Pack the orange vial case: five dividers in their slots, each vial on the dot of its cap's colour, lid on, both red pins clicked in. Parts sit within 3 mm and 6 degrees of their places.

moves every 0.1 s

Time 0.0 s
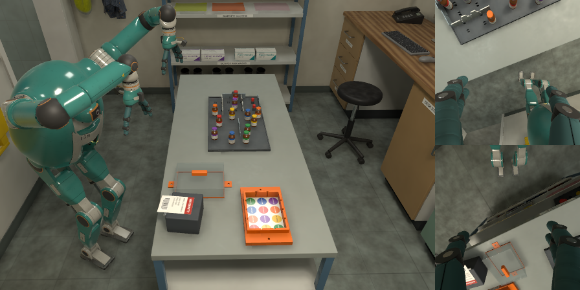C537 R423677520500600500541500591126t500425646i512574647m488574647e377632462 L447661614501600500459500409126t500575645i512426647m488426647e412628676

Rt500501500i500499500m500499500
Rt500509500i500491500m500491500
R500498500t500512500i500488500m500488500
Rt500511500i500489500m500489500
Rt500508499i500490499m500490499
Rt500506500i500489500m500489500
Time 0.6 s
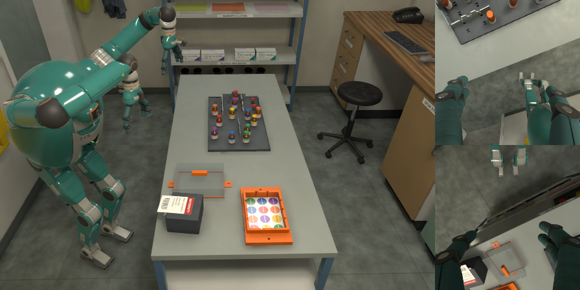C537 R423677520500600500541500591103t500439646i512559647m488559647e377631462 L447661614501600500459500409126t500575645i512426647m488426647e412628676

Rt500506500i500489500m500489500
Rt500506500i500488500m500488500
Rt500507500i500489500m500489500 B500500501
Rt500508500i500489500m500489500 B500499505
Rt500509500i500488500m500488500 B501497511
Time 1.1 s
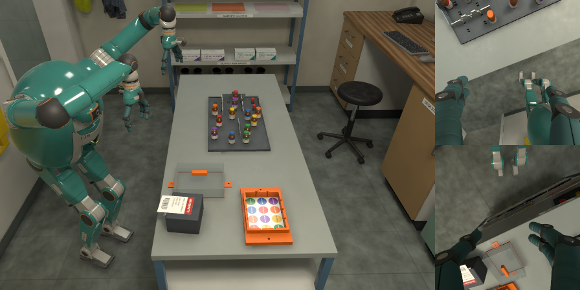C537 R423677520500600500540500592076t500449646i512542647m488542647e378631463 L447661615501600500460500408126t500575645i512426647m488426647e411628676

Rt500509500i500488500m500488500 B502495517
Rt500509500i500488500m500488500 B502494523
Rt500508500i500488500m500488500 B503493530
Rt500511500i500487500m500487500 B504491536
Rt500512500i500487500m500487500 B504490541
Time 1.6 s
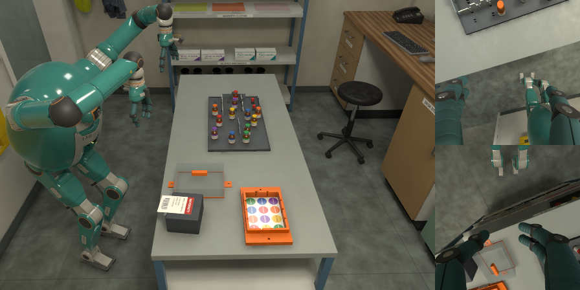C537 R427677526500600499531500595045t500462646i512524647m488524647e388631464 L442661623501600500469500405126t500575645i512426647m488426647e401628680

Rt500512500i500494500m500494500 B504489546
Rt500513500i500495500m500495500 B505487551
Rt500513500 B506486556
Rt500504499i500495499m500495499 B506485561
Rt500514494i500487495m500487495 B507484565
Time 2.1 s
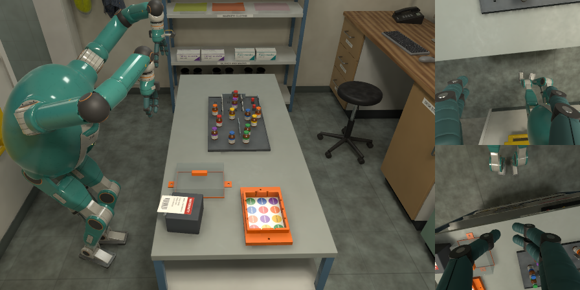C537 R434677540500600500512500599018t500480646i512515647m488515647e408631471 L430661637501600500488500401126t500575645i512426647m488426647e378628686

Rt500504499i500497499m500497499 B507483569
Rt500511497i500494498m500494498 B507482573
Rt500496502i500506502m500506502 B508482577
Rt500497502 B509481579
Ri500506502m500506502 B509480581
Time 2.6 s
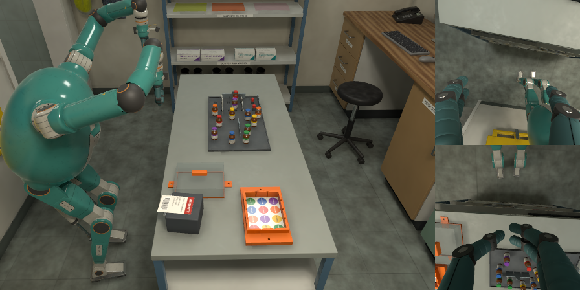C537 R439677560500600500484500599009t500485644i512512646m488512646e433631487 L409661653501600500516500401126t500575645i512426647m488426647e346628685

B509480583
B509480584
B509479585
B509479586
B509479587
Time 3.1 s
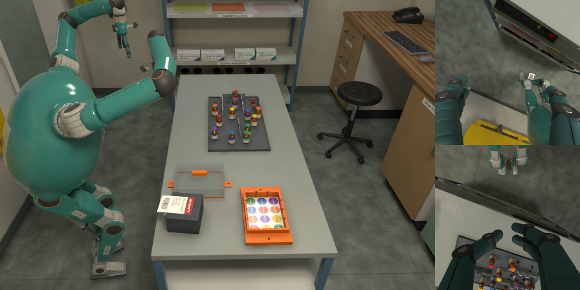C537 R438677585500600500454501589014t500484645i512515647m488515647e455631513 L381661663501600501546500411126t500575645i512426647m488426647e310628674

B509479586
B509479585
B509480584
B509480583
B509481580
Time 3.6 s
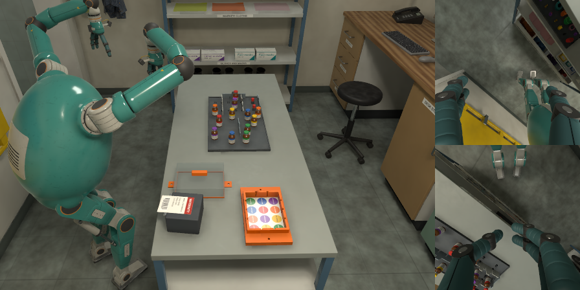C537 R430677607500600500429501570014t500484645i512515647m488515647e468631545 L350661663501600501571500430126t500575645i512426647m488426647e280628652

B508481577
B508482575
B507483572
B507484568
B506484563
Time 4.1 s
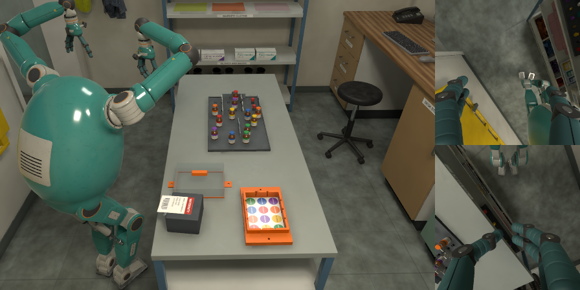C537 R417677624500600500412501548014t500484645i512515647m488515647e470631574 L325661656500600501588500452126t500575645i512426647m488426647e260628626

B506485559
B505486555
B505488549
B504489544
B504491539
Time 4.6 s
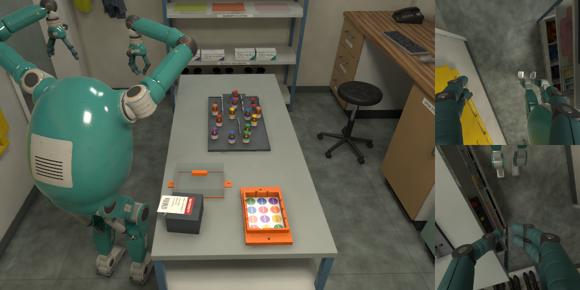C537 R405677634500600500405500530014t500484645i512515647m488515647e467631595 L308661647500600501596500471126t500575645i512426647m488426647e251628604

B503492533
B503493527
B502495521
B501496515
B501498509
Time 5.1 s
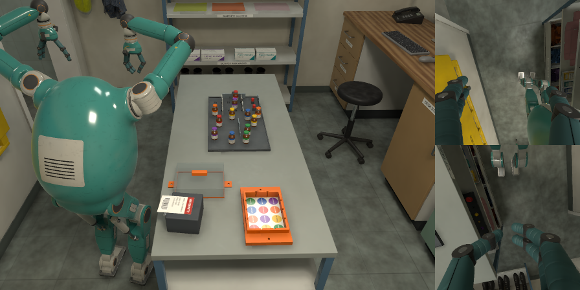C537 R398677637500600500402500520014t500484645i512515647m488515647e464631605 L301661641500600501598500480126t500575645i512426647m488426647e248628594

hold
hold
hold
hold
hold
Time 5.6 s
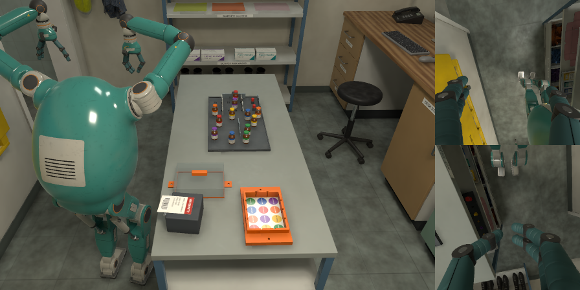C537 R398677638500600500402500520014t500484645i512515647m488515647e464631606 L301661641500600501598500480126t500575645i512426647m488426647e248628593

hold
hold
R501501500499501502500
R502501499499502503500e506507500
R504502499498502504500
R505502499498502504500e508511499
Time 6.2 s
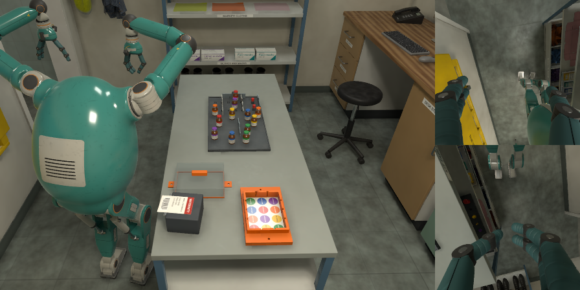C537 R399677637496600498403496522014t500484645i512515647m488515647e466634606 L301661641500600501598500480126t500575645i512426647m488426647e248628593

R505502500498503505500e510513499
R506503499497505506500e513516498
R508502499497505507500e514517497
R511504499497506508500e516520496
R513503500497507508500e518522494
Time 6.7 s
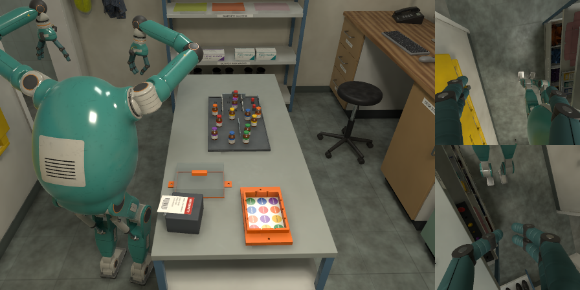C537 R402678637484599494406487530014t500484645i512515647m488515647e473642604 L301661641500600501598500480126t500575645i512426647m488426647e248628593

R515503499496508508500e518523493
R516503499496508509500e519524491
R519504499496509509500e521525488
R522504498496510509500e522526485
R525503498496511509500e522524482
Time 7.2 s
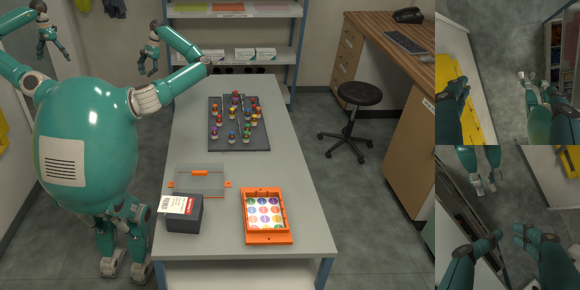C537 R413680636466594492417474549014t500484645i512515647m488515647e484655599 L301661641500600501598500480126t500575645i512426647m488426647e248628593

R528504497496512508500e522524480
R530505496496513508500e522524477
R532506495496514508500e522524474
R535504494496515507500e521521471
R537505491496515505500e520519469
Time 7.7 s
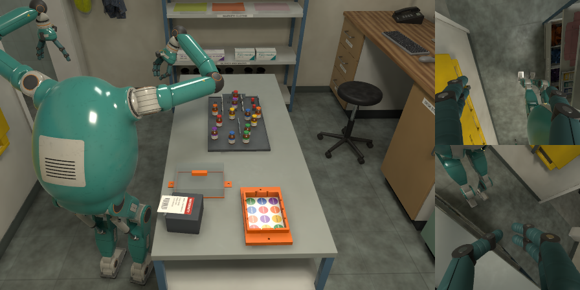C537 R430683633451587496437467570014t500484645i512515647m488515647e496668585 L301661641500600501598500480126t500575645i512426647m488426647e248628593

R538505489497515504500e520516466
R539505487497516503500e519514464
R539503485497516502500e517510463
R539502483497516501500e515506462
R538502482496516500500e513503463
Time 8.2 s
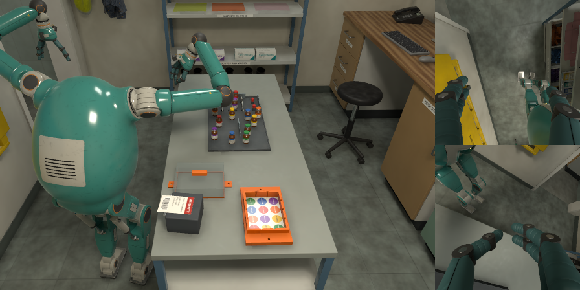C537 R451684626447585507462469587014t500484645i512515647m488515647e506674565 L301661641500600501598500480126t500575645i512426647m488426647e248628593

R536500480496517499500e512499462
R534499479496517498500e510495462
R532497479495517496500e508490464
R530495479494518495500e506484467
R527494480493519495500e505483467
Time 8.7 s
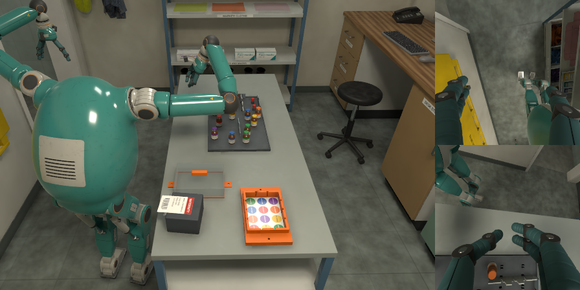C537 R469683615456588516492478597014t500484645i512515647m488515647e511671545 L301661641500600501598500480126t500575645i512426647m488426647e248628593

R524492481493520495500e503480470
R521490483493521495500e501477475
R518490486492522494500e499474479 Le500500500
R514490488492522494500e497470483
R510489490492521494500e496469487
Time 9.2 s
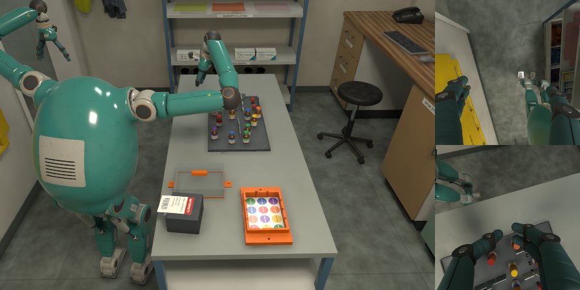C537 R478678607471594518526489596014t500484645i512515647m488515647e511658532 L301661641500600501598500480126t500575645i512426647m488426647e248629593

R505489493493519494500e496473492
R502489496494518494500e495473496
R499492497493517495500e494474500
R496492499494515495500e494477503
R494493501495513495500e493478505
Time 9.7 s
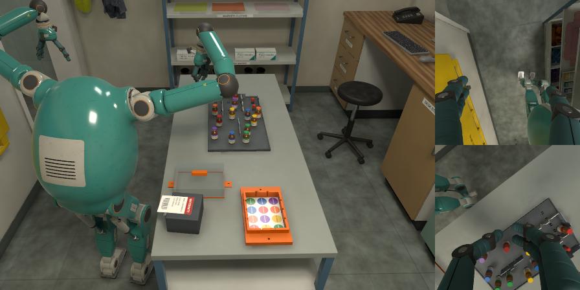C537 R479673605488598513557496582014t500484645i512515647m488515647e508644531 L301661641500600501598500480126t500575645i512426647m488426647e248628593

R492495502495512495500e493480508
R490497504496511496500e494482510
R489498505496510497500e494484511
R488499504496509497500e495486512
R487501504497508498500e495490512
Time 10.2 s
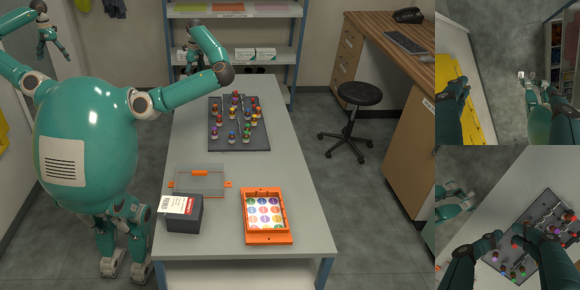C537 R474672607497600507571498570014t500484645i512515647m488515647e505635536 L301661641500600501598500480126t500575645i512426647m488426647e248628593

R487502505497507498500e495491513
R488502505497506499500e495492512
R489502504497505499500e496495511
R489502503498505499500e497497511
R490503503498504499500
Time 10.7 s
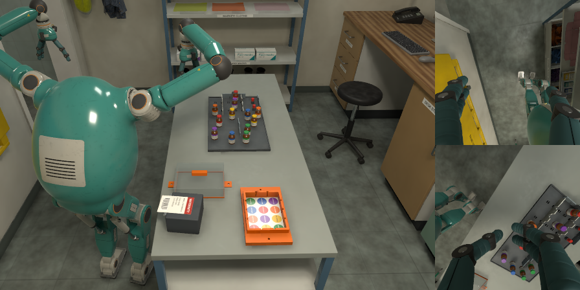C537 R468673609499600503578499563014t500484645i512515647m488515647e502631543 L301661641500600501598500480126t500575645i512426647m488426647e248628593

R491503503499503500500
R493503503499503500500
R494502502499502500500
R496502501499501500500
R498501500499501500500
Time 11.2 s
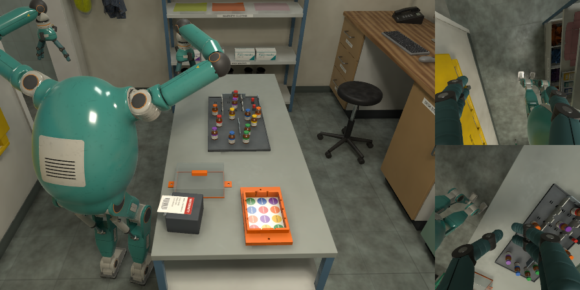C537 R464674610500600500581500559014t500484645i512515647m488515647e501630546 L301661641500600501598500480126t500575645i512426647m488426647e248628593

R499501500
hold
R500500500
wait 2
R507504505500503499500
R515510511501507499500
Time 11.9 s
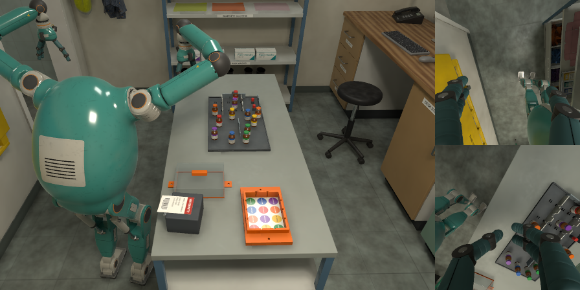C537 R466675611501600500583499556014t500484645i512515647m488515647e501630546 L301661641500600501598500480126t500575645i512426647m488426647e248628593

R524516517501512499500e502507504
R531520521501515498500
R535522523500516498500
R535522524501516498500
R534523524501516498500
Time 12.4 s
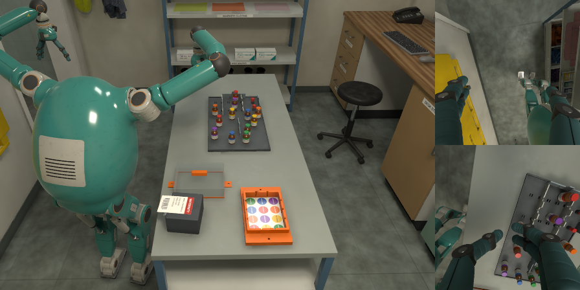C537 R483686623504600500595497531014t500484645i512515647m488515647e501632550 L301661641500600501598500480126t500575645i512426647m488426647e248628593

R535523523501516497500
R535523523501516497500
R534524523502516498500
R532526522501513498500
R528528520501510498500
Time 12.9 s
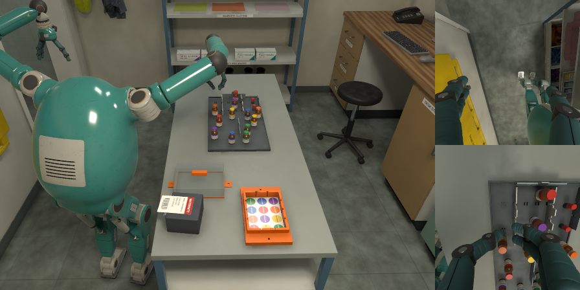C537 R501700635508600500600493504014t500484645i512515647m488515647e498634559 L301661641500600501598500480126t500575645i512426647m488426647e248628593

R519525514501506499500
R511520507
R505511502
R501504501
hold
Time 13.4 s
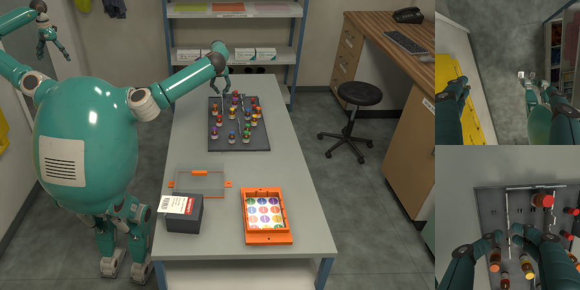C537 R506707638508600500600492501014t500484645i512515647m488515647e497636564 L301661641500600501598500480126t500575645i512426647m488426647e248628593

hold
R501509501
R503519502
R503526502
R502526501
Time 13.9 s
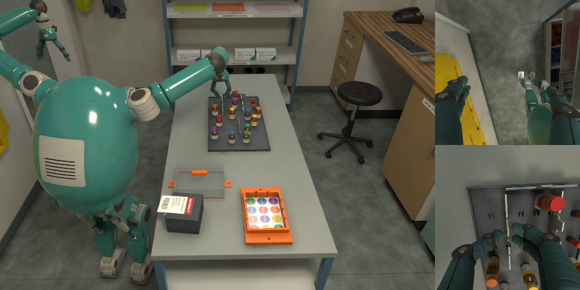C537 R507715638508600500600492501014t500484645i512515647m488515647e497638566 L301661641500600501598500480126t500575645i512426647m488426647e248628593

R501521501500499500500
R500514500
R500507500
hold
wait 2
Rt500505500i500495500m500495500
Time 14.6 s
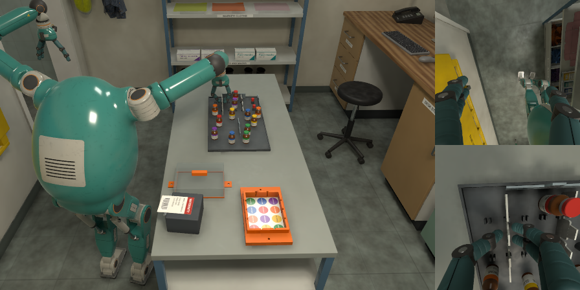C537 R507721638508600500600492502014t500484645i512515647m488515647e497640567 L301661641500600501598500480126t500575645i512426647m488426647e248628593

hold
Rt500505500i500495500m500495500
Rt500505500i500495500m500495500
Rt500505500i500495500m500495500
Rt500505500i500494500m500495500
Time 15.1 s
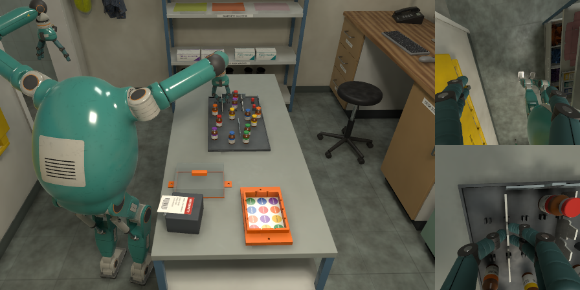C537 R507720638508600500600492502001t500491646i512509647m488509647e497640567 L301661641500600501598500480126t500575645i512426647m488426647e248628593

Rt500502499i500497499m500498499
Rt500507496i500494497m500494497
Rt500512494i500491495m500491495
Rt500512493i500491495m500491495
Rt500513494i500490496m500490496
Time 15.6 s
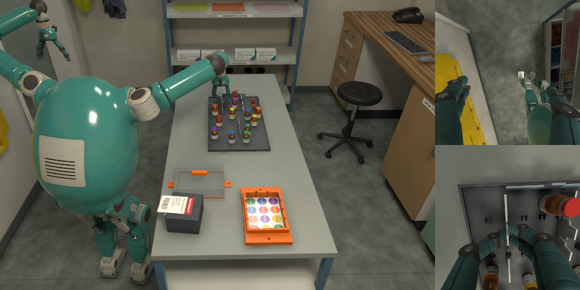C537 R507721638508600500600492502000t500492645i512507647m488507646e497640567 L301661641500600501598500480126t500575645i512426647m488426647e248628593

R500495500i500490496
R500485500
R500472499
R500458498
R501456488
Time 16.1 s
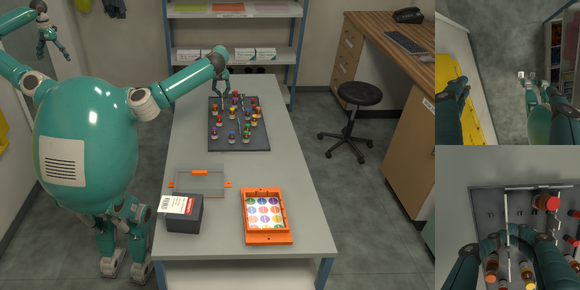C537 R507709638508600500600492502000t500492645i512507647m488507647e497636565 L301661641500600501598500480126t500575645i512426647m488426647e248628593

R504465471
R507479456
R509491448
R509498446500500500500
R508500446
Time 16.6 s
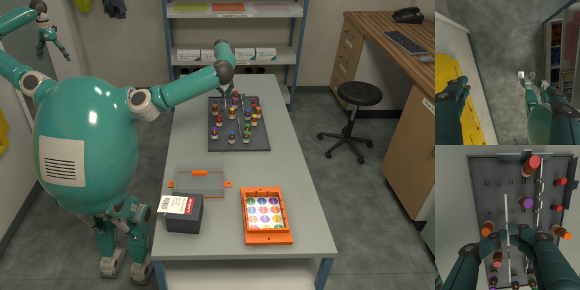C537 R510699616508600501600492502000t500492645i512507647m488507647e505638540 L301661641500600501598500480126t500575645i512426647m488426647e248628593

R508500446
R508500446
R508500445500500500500e501526448
R508500445
R509500445
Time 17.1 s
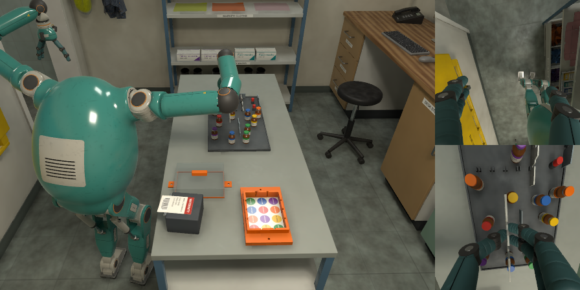C537 R514699586508600502600492502000t500492645i512507647m488507647e508652511 L301661641500600501598500480126t500575645i512426647m488426647e248628593

R508500446
R508501447500500500500e483514453
R508501446e478509452
R508500445e476511456
R508500446e473508458
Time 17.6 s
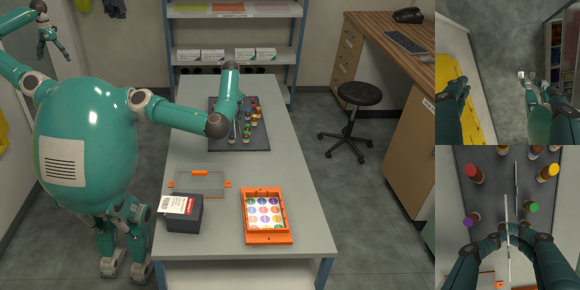C537 R518699560508600503600492502000t500492645i512507647m488507647e498662486 L301661641500600501598500480126t500575645i512426647m488426647e248628593

R508500447500500500500e469500459
R508500446e468502463
R508499446e468507467
R509500446
R508500446500500500500
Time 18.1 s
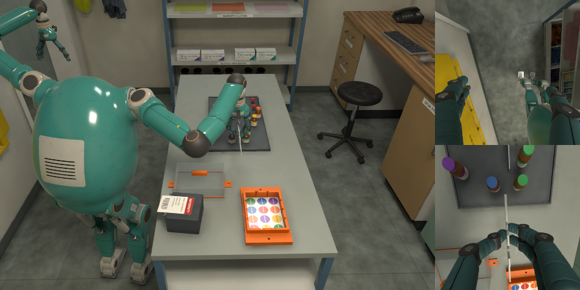C537 R523699528508600503600492502000t500492645i512507647m488507647e481665466 L301661641500600501598500480126t500575645i512426647m488426647e248628593

R508500446
R508500446
R508500446500501500500
R508500446
R508500446500500500500
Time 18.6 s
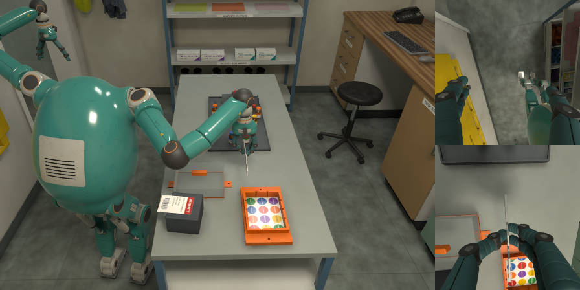C537 R527699499508600504600492501000t500492645i512507647m488507647e465668456 L301661641500600501598500480126t500575645i512426647m488426647e248628593

R508500447
R508500446500500500500
R508500446
R508500446500500499500
R508505448
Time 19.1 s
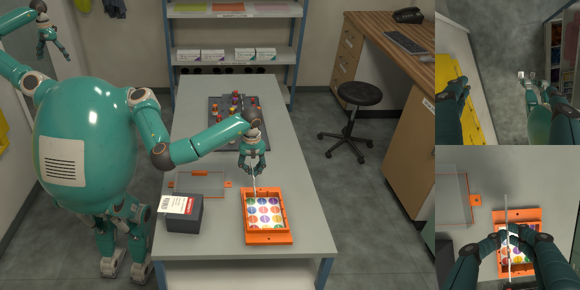C537 R532699469508600505600492501000t500492645i512507647m488507647e458666453 L301661641500600501598500480126t500575645i512426647m488426647e248628593

R507513451500500500500
R506520462
R503524481
R501520495
R500510500
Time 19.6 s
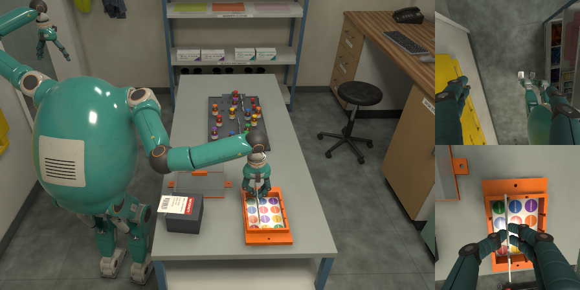C537 R534708453507600505600493501000t500492645i512507647m488507647e457669453 L301661641500600501598500480126t500575645i512426647m488426647e248628593

hold
hold
R501500500
R502502500
R503503499
